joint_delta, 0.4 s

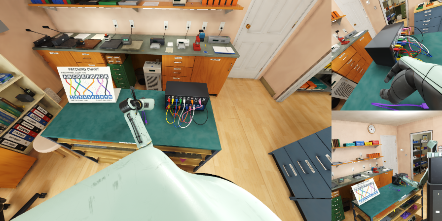R joints -88 24 100 -39 -93 124, 243 639 986, 15 77 -62, 87 -40 -30, 11, tips 20 34 149, 21 77 150, 8 53 90, -13 49 80. Torso joints 633. Base. Head 59 52. Camera 69 64 1606, 32 53 -79, 86 -51 0

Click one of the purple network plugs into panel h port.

R451539366405543471501t501501500i500500500m500500500r500500499
